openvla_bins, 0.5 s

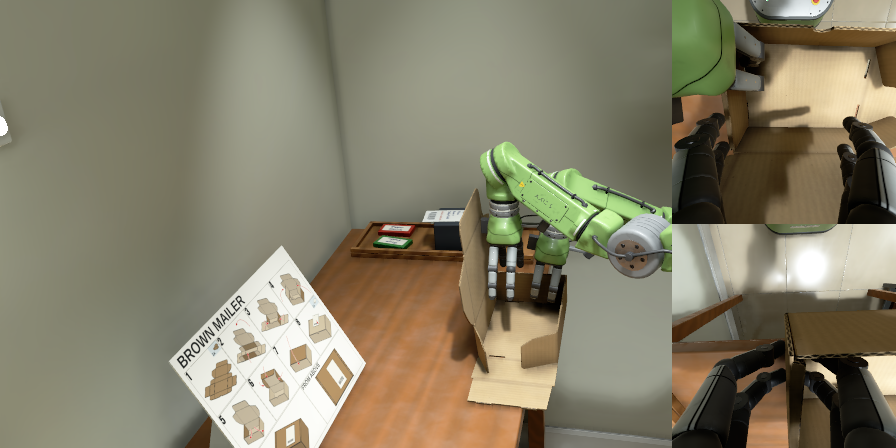R 463 154 1678, -5 90 44, -34 40 -85, 4, tips 18 -3 142, 18 16 142, -18 16 143, -18 -3 143. L 364 113 1604, 12 92 38, -34 40 -85, 126, tips 18 74 146, 18 -74 147, -18 -74 146, -18 74 147. Base. Camera 1638, -12 -92 -38

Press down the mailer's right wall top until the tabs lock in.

128 128 128 128 128 128 0 128 120 133 128 141 133 128 141 135 128 117 137 127 148 131 128 127 129 247 128 128 128 128 128 128 128 128 128 128 128 128 128 128 128
